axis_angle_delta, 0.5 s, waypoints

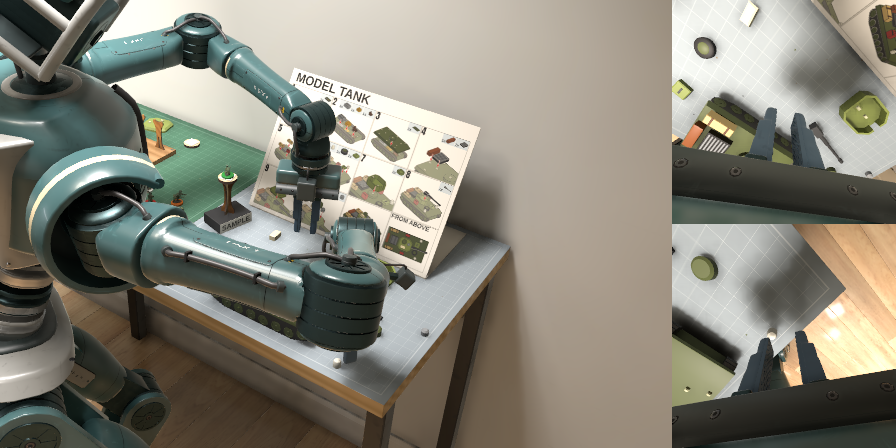R 383 -262 54, 1 -1 -100, -9 -100 1, 26. L 450 11 100, -2 -1 -100, 83 -56 -1, 18. Base. Camera -118 -1010 888, 44 71 -56, 87 -48 7

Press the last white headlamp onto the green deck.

right position: -0.5 1.6 -0.6; rotation: 0.00 0.00 1.00 0.5
left position: 0.6 19.0 1.1; rotation: 0.04 0.00 1.00 29.4
base: 0.0 0.0 0.0
